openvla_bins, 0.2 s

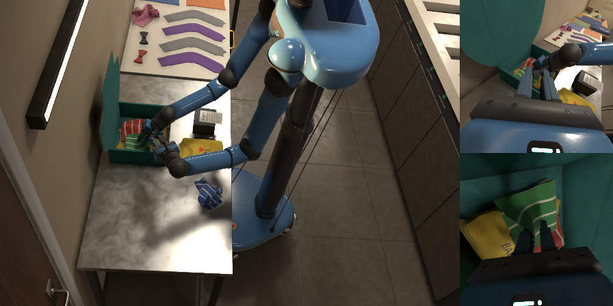R -415 -64 2006, -64 47 61, -77 -39 -51, 19. L -299 -52 1744, -48 -48 73, 87 -30 38, 20. Base. Camera 1653, 13 -60 -79

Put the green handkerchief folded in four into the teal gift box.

128 128 128 128 128 128 51 128 128 128 128 128 128 54 128 128 128
